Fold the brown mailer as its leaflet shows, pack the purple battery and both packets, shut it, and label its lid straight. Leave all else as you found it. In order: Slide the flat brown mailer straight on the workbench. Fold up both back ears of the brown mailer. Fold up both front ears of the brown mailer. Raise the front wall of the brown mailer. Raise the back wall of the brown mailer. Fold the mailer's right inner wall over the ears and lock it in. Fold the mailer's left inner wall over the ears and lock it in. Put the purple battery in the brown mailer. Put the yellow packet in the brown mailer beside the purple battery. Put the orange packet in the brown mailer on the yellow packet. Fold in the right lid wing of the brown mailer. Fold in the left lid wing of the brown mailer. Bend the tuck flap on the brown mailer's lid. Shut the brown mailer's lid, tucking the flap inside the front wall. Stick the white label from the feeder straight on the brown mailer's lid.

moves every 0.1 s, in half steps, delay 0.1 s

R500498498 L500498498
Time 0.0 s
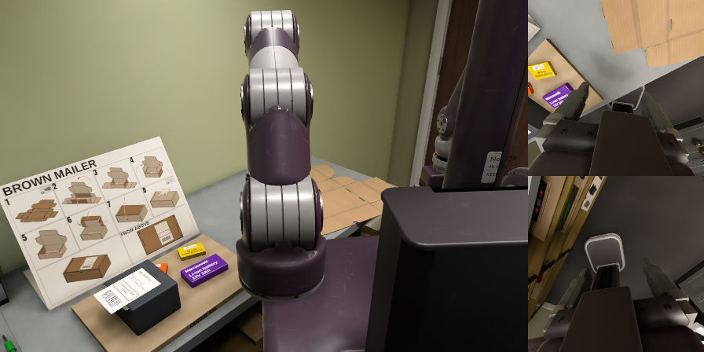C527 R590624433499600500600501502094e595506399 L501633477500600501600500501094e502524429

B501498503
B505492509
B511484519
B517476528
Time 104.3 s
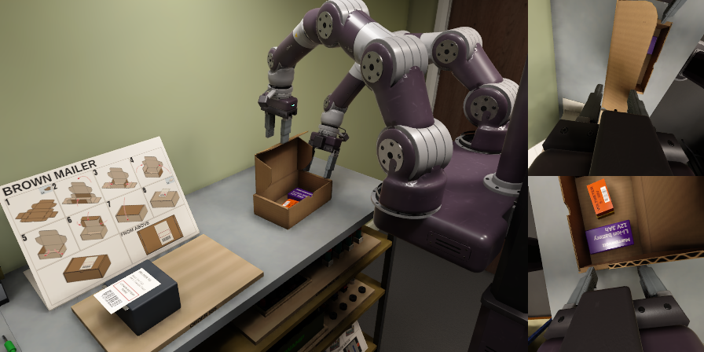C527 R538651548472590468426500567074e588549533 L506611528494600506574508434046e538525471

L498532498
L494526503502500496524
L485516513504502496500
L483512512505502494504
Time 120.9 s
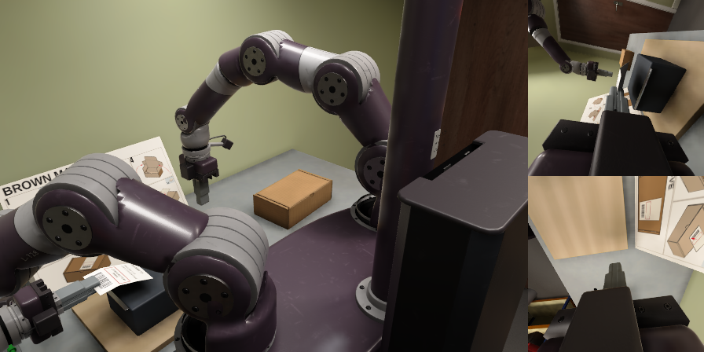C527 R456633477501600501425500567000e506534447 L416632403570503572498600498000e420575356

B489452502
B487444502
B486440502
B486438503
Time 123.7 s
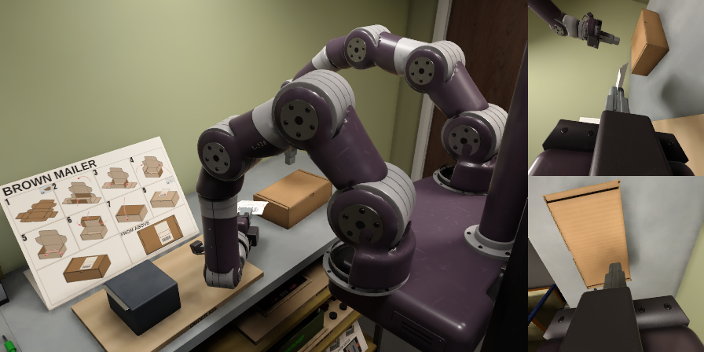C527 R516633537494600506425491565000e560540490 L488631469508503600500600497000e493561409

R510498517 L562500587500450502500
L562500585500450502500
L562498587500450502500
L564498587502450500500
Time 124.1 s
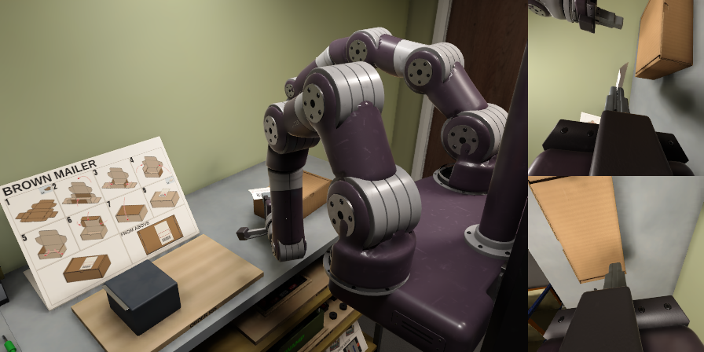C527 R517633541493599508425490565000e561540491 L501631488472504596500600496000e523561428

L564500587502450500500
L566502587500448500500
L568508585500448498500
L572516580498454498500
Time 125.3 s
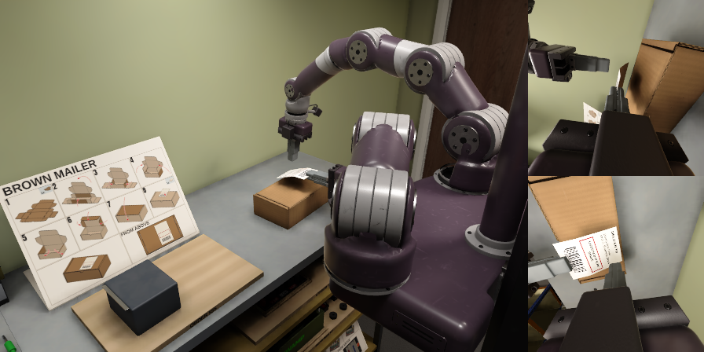C527 R517633541493599508425490565000e560540491 L530637526424504565503600497000e560586441

hold
hold
L498498496
R498496496
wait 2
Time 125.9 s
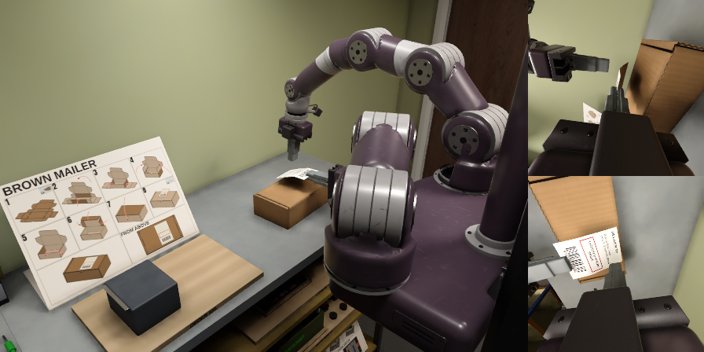C527 R517633541493599508425490565000e560540491 L530637525425504566503600497000e559586441

hold
hold
Le505490513
Re500504500 Le508482523
Re500500502 Le508482523
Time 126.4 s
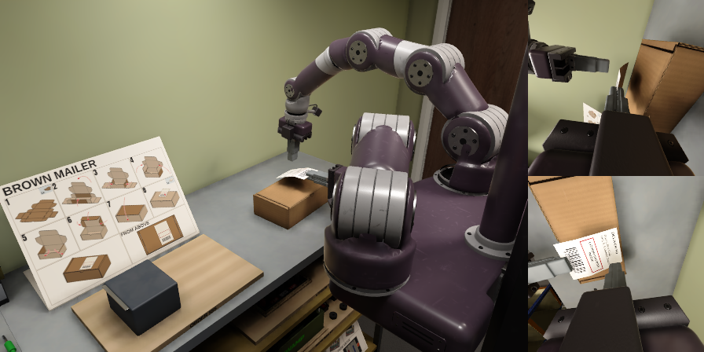C527 R517633541493599508425490565000e560541491 L530637525425504566503600497000e560584444

Re498496502 Le506486519
Re498498504 Le504490517
hold
Le505496513
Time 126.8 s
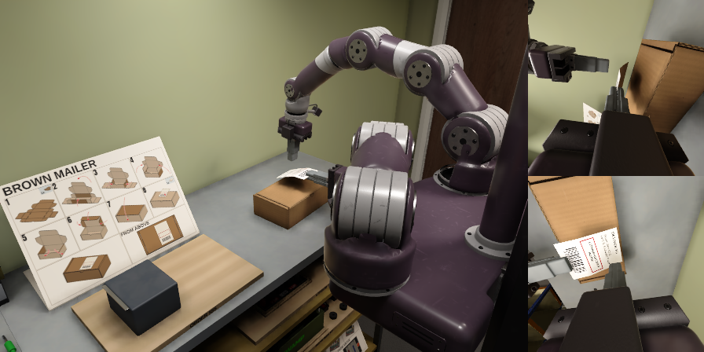C527 R517633541493599508425490565000e560540491 L530637525425504566503600497000e561581447

R495510491e500500502 L499504494e503500508
R484528480 L499514492
R478544476 L499522492500502500500
R478550478502500502500 L501522494
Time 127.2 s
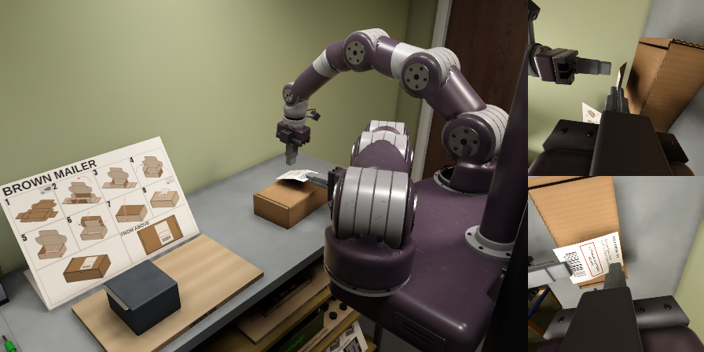C527 R515639538494599508425490565000e557542491 L530640525425504566503600497000e562582448

R487550485 L500522496
R495546491 L502522496
R499538494 L502516496
R498526496 L500508496
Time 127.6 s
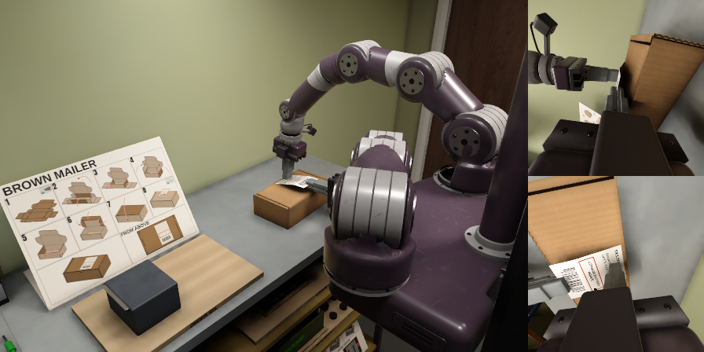C527 R513649536493599508425489565000e555549492 L530645524425504566502600497000e562587447

R500512498
hold
R500506498
hold
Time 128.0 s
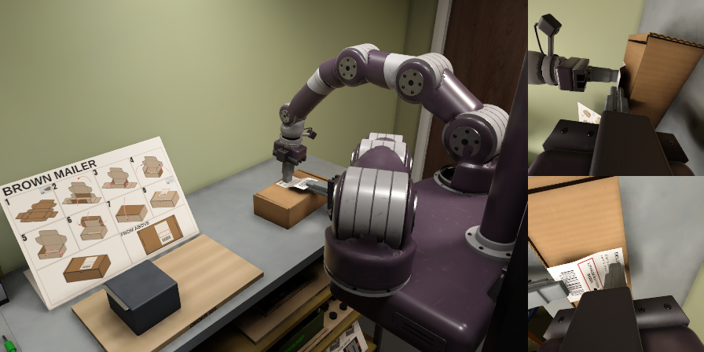C527 R513650536492599508425489565000e555550492 L530645524425504566503600497000e561588447

L500498498500500500510
L500496498500500500509
hold
L505498492
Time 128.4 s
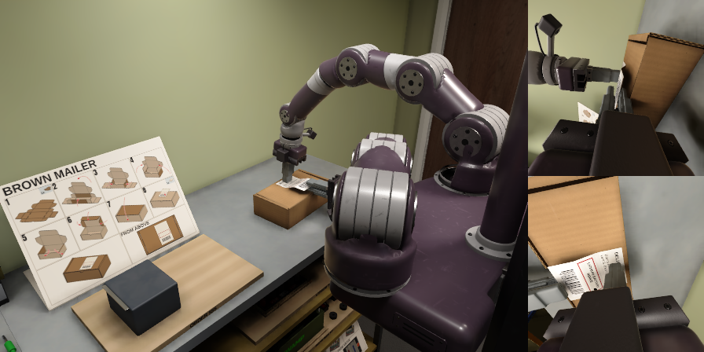C527 R513650536492599508425489565000e555550492 L530645524425504566503600497009e561588447

R500508498e504518496 L516498484e504498496
L525496474500502500500
L529496473498508498537
L522500478498512498500
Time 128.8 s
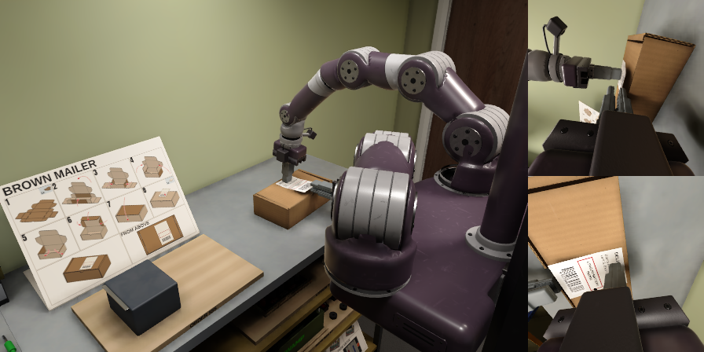C527 R513650536492599508425488565000e556551492 L535644520427504568503600497026e565584446

L511508487496512496526
L505526494492510495500
L502534496
L498518502
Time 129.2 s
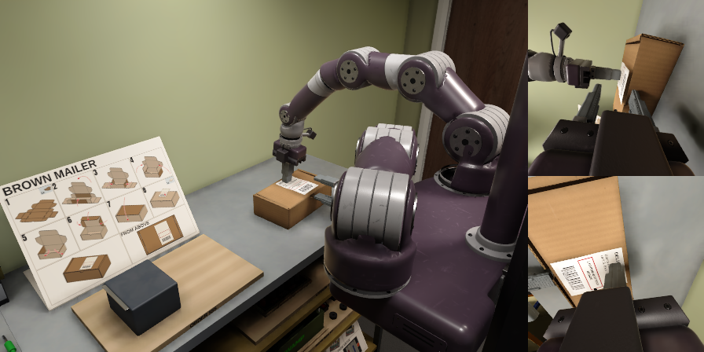C527 R513650536492599508425489565000e556551492 L536646519431506573504600496052e565583445

L494504503
R507508493 Le499498510
R513508487
R527510475
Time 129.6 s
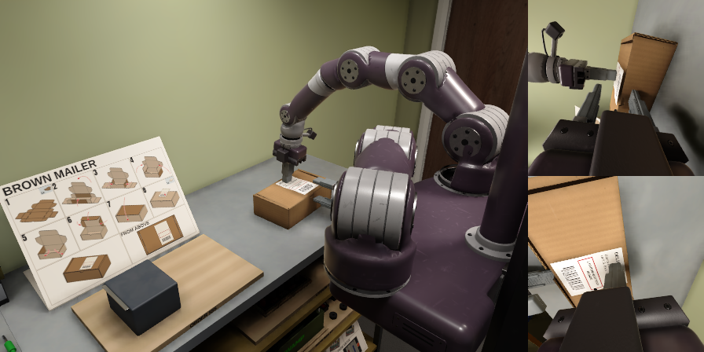C527 R513650536492599509425488565000e556550491 L535647520432507573505600495052e564583446

R542510460 L500498498
R553512449
R556512447
R553512451
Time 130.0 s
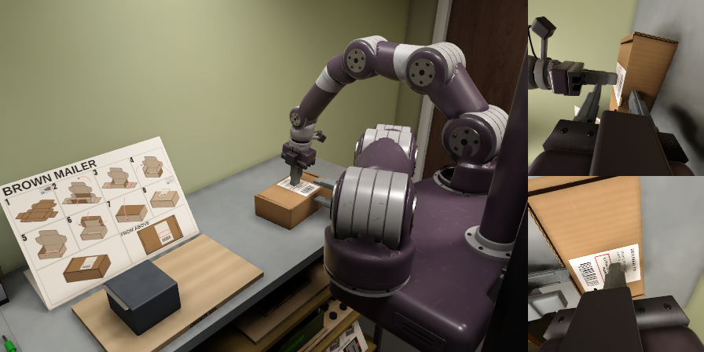C527 R521650529490599510426486565000e560543488 L536647519432508573505600494052e564583446

R549512455
R536512465496498496500
R522512478
hold
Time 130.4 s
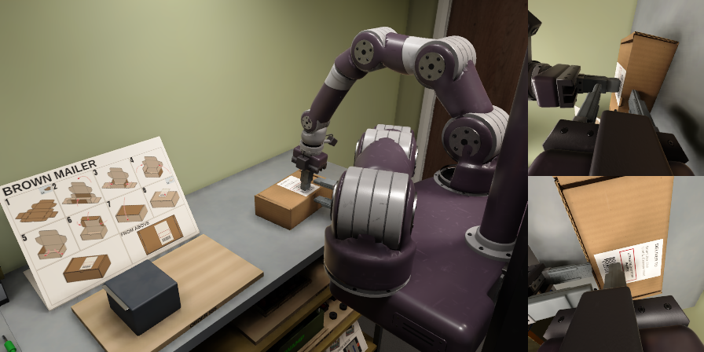C527 R527650524491599510425486565000e562540486 L535647519432508573505600494052e564583446

hold
R509506489 L494496497
R505480492 L489488475
R502452500498500496507 L477476449
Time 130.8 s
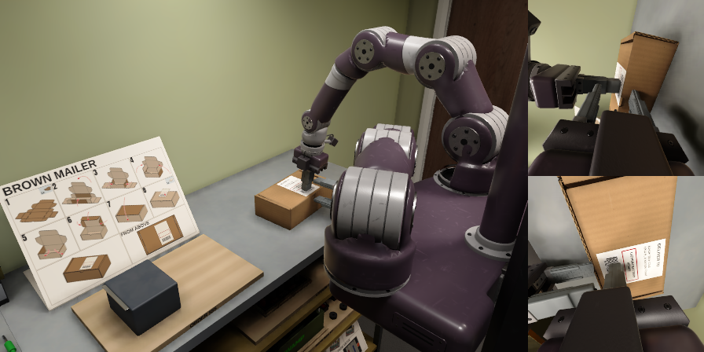C527 R528650523492599508425488565000e562539486 L535646518432508573505600494052e564581446

R506424521 L466462434
R523420534500500498512 L457452427
R543434549 L451452427
R560454560498500500513 L447454428
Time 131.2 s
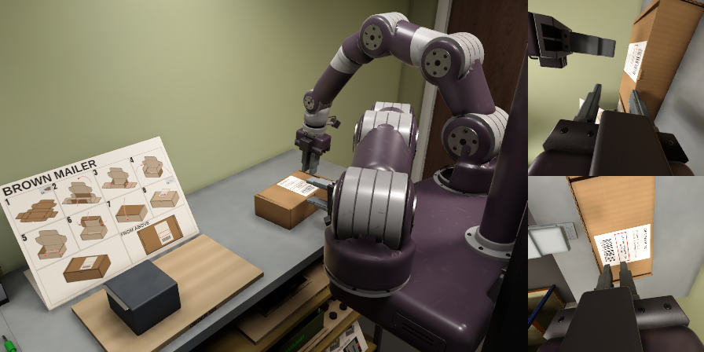C527 R532635530492599509425489565016e568530485 L526638503432508573505600494052e562567446

R568466565 L445458430
R568470563500500498510 L443460430
R563472557 L444464434
R555476548502500498505 L452468443
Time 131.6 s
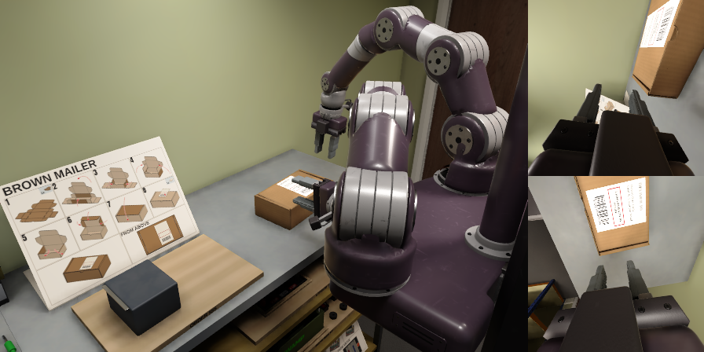C527 R546628544492599508425489565039e577529491 L515630490432508573505600494052e555557445

R542480538 L462474454
R532486525 L473482467
R517492514 L486490482
hold
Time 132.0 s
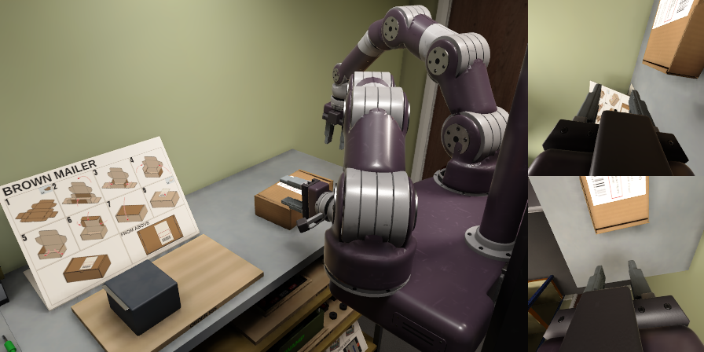C527 R553625551492599508425489565044e581529494 L509626483432507573505600495052e550554444

hold
L500498496
hold
hold
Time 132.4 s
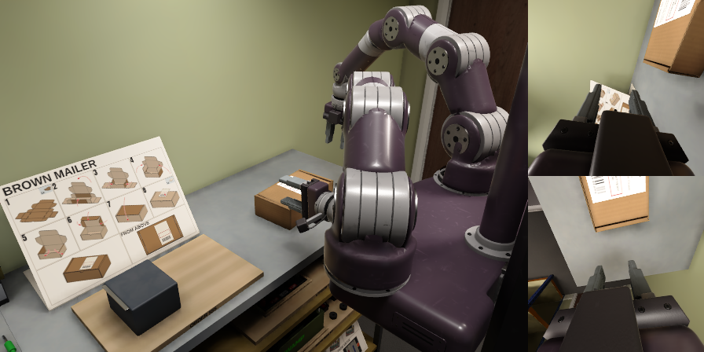C527 R553625551493599508425489565044e581529494 L509626483432507573505600495052e550554444

hold
hold
hold
hold
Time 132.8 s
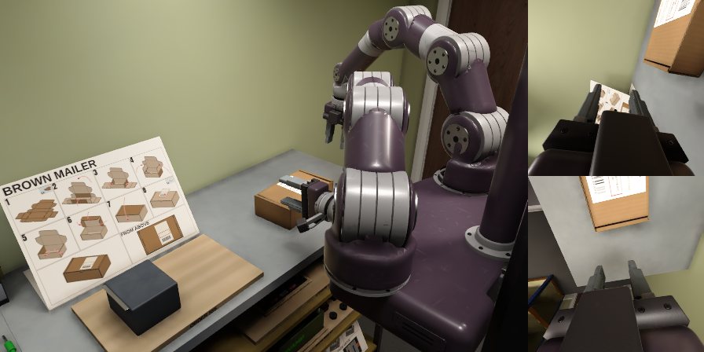C527 R553626551493599508425489565044e581529494 L509626483432507573505600495052e550554444

hold
hold
hold
hold
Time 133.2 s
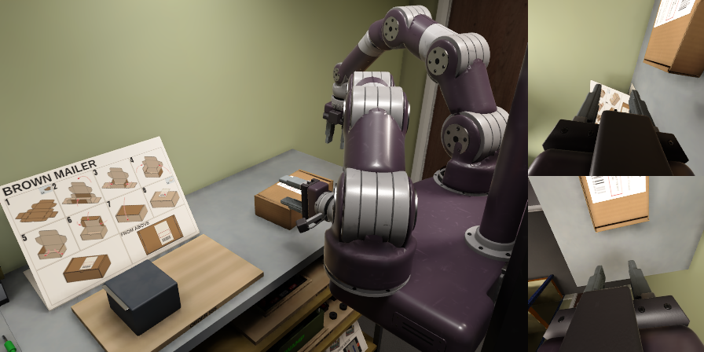C527 R553626551493599508425489565044e581529494 L509626483432507573505600495052e550554444

done
